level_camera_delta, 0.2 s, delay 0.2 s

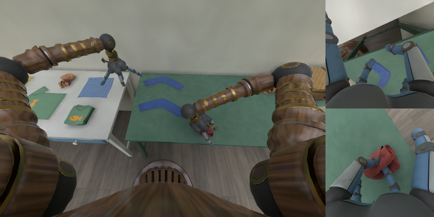R 300 698 306, 60 80 3, -80 60 -6, 10, tips 0 -13 179, 116 0 177, 0 17 179, -116 0 177. L -308 581 641, 0 100 0, -34 0 94, 51, tips 0 35 179, 146 0 157, 0 -35 179, -146 0 158. Base. Head 0 56. Camera 1545, 0 83 55, 100 0 0

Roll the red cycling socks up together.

R487505498500499498490t500509495i500500499m499486493r500500500 L500500500500500500501t500501500i500500500m500500499r500500500 B500500500
